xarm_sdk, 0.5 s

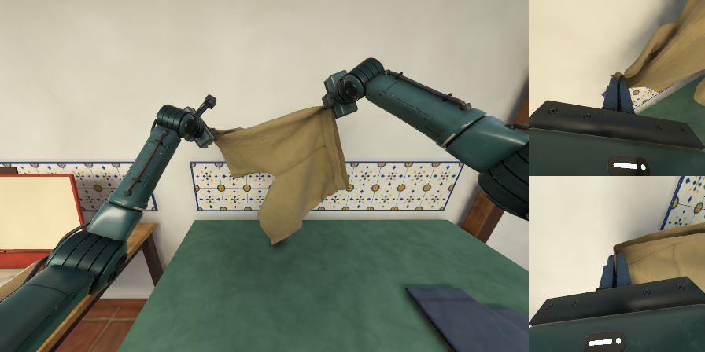R 760 -208 1414, 97 2 -25, -23 -36 -90, 3. L 748 188 1328, 97 -6 -25, -24 -59 -77, 3. Base. Head 0 22. Camera 122 0 1420, 93 0 -38, 0 -100 0
right.set_servo_cartesian([759.9, -207.8, 1413.9, -105.7, -20.1, -83.3])
right.set_gripper_position(26)
left.set_servo_cartesian([747.8, 188.1, 1327.5, -108.2, -35.9, -82.7])
left.set_gripper_position(20)
base.move(0.0, 0.0, 0.0)
head.move(0.1, 22.1)

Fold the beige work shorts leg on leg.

right.set_servo_cartesian([706.5, -206.8, 1373.7, -112.6, -18.7, -80.8])
right.set_gripper_position(9)
left.set_servo_cartesian([694.8, 187.5, 1290.8, -116.2, -31.8, -79.2])
left.set_gripper_position(0)
head.move(0.1, 22.3)
